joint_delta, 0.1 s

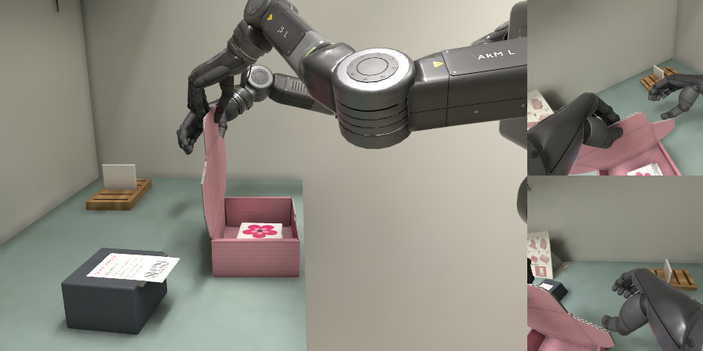R joints 59 31 -36 60 82 -55 18, 672 -185 979, 1 73 -69, 100 2 4, 50, tips 15 15 125, 21 80 125, 4 80 125, -12 80 122, -28 81 109. L joints 80 2 -60 70 37 -84 67, 617 -70 1060, 7 -24 -97, -99 -12 -4, 0, tips 15 -39 124, 21 -51 125, 4 -52 124, -13 -51 122, -28 -51 110. Torso joints 307. Base. Camera 405 804 1200, 12 -95 -28, -99 -13 -1

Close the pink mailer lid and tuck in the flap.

R433535534586530518537501t500500500i500500500r500500500l500500500 L496498497495497500504500t505466482i498518491m501506497r502506497l502503499 B500500500
